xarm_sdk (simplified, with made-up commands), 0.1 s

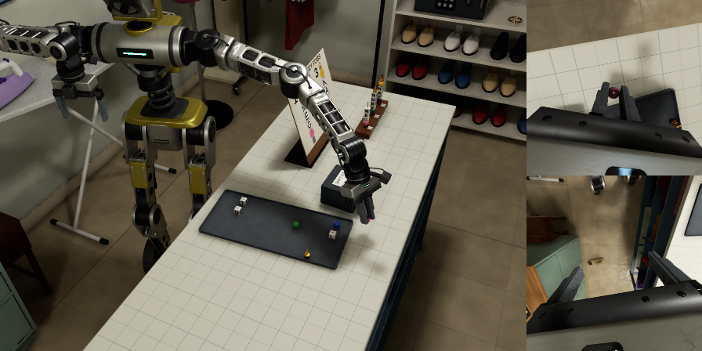R 357 -69 332, 0 0 -100, 0 100 0, 110. L 399 746 83, 24 29 -93, 77 -63 1, 19. Base. Camera 1460 680 1113, -75 -16 -64, -18 98 -4
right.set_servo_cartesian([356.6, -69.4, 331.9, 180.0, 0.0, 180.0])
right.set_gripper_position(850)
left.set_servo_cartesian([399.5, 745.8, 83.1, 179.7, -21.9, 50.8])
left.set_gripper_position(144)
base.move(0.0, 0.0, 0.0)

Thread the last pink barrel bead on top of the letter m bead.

right.set_servo_cartesian([356.4, -69.6, 332.1, 180.0, 0.0, 180.0])
left.set_servo_cartesian([350.1, 773.1, 89.3, 179.8, -19.9, 57.0])
left.set_gripper_position(96)
